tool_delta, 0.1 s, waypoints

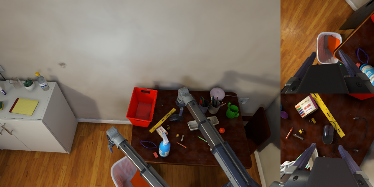R 270 1528 923, 0 100 0, -3 0 100, 80. L -211 1528 618, 0 100 0, 75 0 66, 80. Camera 1677, -2 81 58, 100 3 0

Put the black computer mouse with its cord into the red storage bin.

R501500528 L500499528
